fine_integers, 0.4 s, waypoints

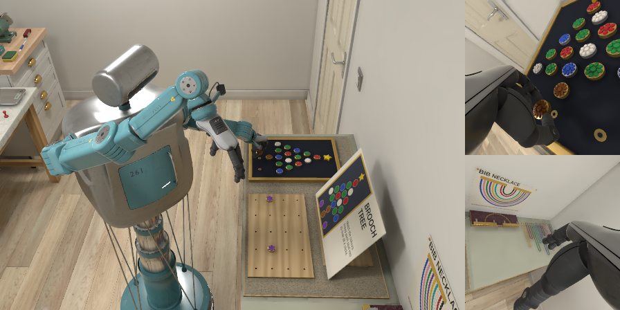R 505 56 621, 0 0 -100, 100 0 0, 96, tips 15 -12 123, 21 106 124, 4 106 125. L 30 582 49, 0 0 -100, 27 -96 0, 14, tips 17 -26 107, 17 -66 108, 7 -44 67. Base. Camera 1201 -436 1386, -61 45 -65, 61 79 -3
50514,5583,62069,-22217,-22186,56,9600,1501,-1200,12308,2122,10562,12426,404,10632,12533,2976,58247,4882,31095,4234,6,1433,1748,-2572,10658,1735,-6610,10754,660,-4401,6699,0,0,0

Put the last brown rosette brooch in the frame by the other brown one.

50500,5576,62072,-22217,-22186,55,9600,1500,-1198,12309,2123,10560,12426,403,10630,12534,3174,58359,3163,31100,4223,2,1159,1697,-2682,10576,1768,-6283,10613,664,-4399,6622,0,-2,0
